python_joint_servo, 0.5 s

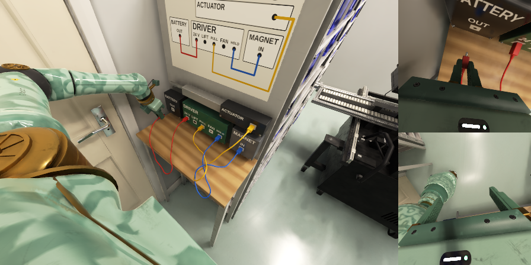R joints 25 145 -35 141 142 -61 28, 223 -411 260, 0 0 -100, 0 -100 0, 110. L joints 94 88 -111 89 103 -56 21, 428 581 79, 35 2 -94, 7 -100 0, 14. Torso joints 392. Base. Head 41 45. Camera 109 54 551, 53 46 -71, 66 -75 0
right.servo_j([0.444, 2.529, -0.613, 2.467, 2.483, -1.072, 0.484])
right.gripper.move(0.110)
left.servo_j([1.646, 1.534, -1.944, 1.553, 1.798, -0.977, 0.369])
left.gripper.move(0.014)
torso.move(0.392)
base.move(0.000, 0.000, 0.000)
head.move(0.715, 0.786)

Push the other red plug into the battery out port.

right.servo_j([0.442, 2.528, -0.614, 2.468, 2.478, -1.069, 0.485])
left.servo_j([1.693, 1.397, -2.019, 1.389, 1.911, -0.943, 0.228])
left.gripper.move(0.000)
torso.move(0.393)
